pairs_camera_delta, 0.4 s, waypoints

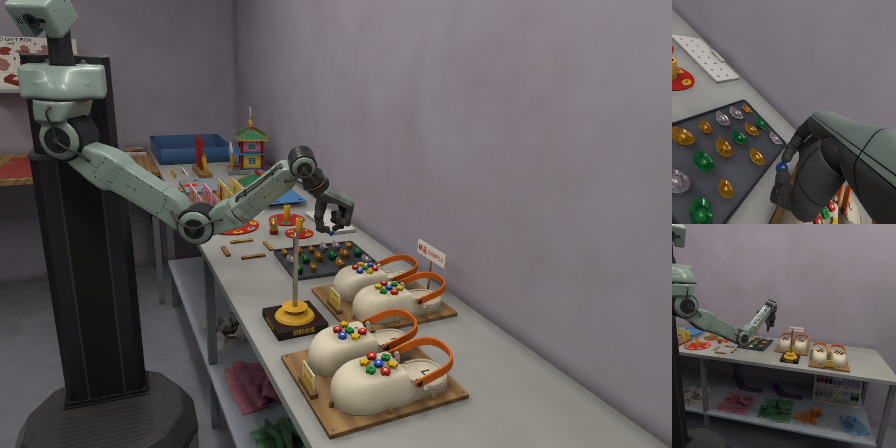R -11 26 1530, -4 94 33, 80 -17 57, 4, tips 22 38 129, 25 70 131, 8 53 78, -13 50 70. Base. Camera 667, 4 -94 -33

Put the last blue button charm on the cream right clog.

position x=+0 y=+0 z=+0 grip=-4 thumb thumb_x=+1 thumb_y=+4 thumb_z=-1 index index_x=+1 index_y=-4 index_z=-2 middle middle_x=+0 middle_y=+0 middle_z=+0 ring ring_x=+0 ring_y=+0 ring_z=+0 | base forward=+111 left=-5 turn_left=-4.5
